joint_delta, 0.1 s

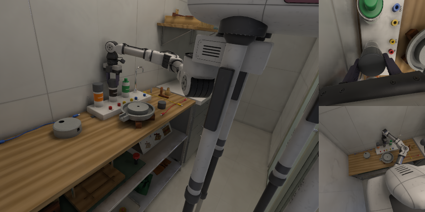R joints 48 91 -84 75 90 -96 107, 842 -109 970, 0 0 -100, -98 -18 0, 58. Torso joints 663. Base. Camera 29 607 1325, 47 -77 -43, -82 -56 10

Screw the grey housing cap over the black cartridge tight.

R500499500500499501473511
